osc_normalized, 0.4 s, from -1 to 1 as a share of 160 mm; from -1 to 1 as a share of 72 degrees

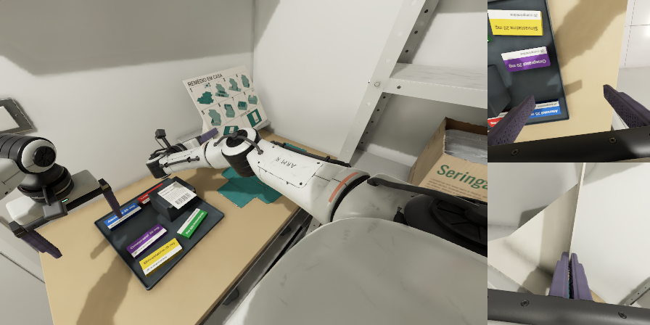R 661 -478 1044, 21 -98 1, -85 -17 50, 4. L 610 -8 955, 17 1 -98, -8 100 0, 128. Base. Head -48 36. Camera 128 -65 1375, 54 -60 -59, -74 -67 0

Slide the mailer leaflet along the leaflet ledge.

[0.005, 0.125, -0.001, 0.000, 0.000, 0.000, 0.94, 0.000, 0.000, 0.000, 0.000, 0.000, 0.000, -1.00, 0.000, 0.000, 0.000, 0.000, 0.000]
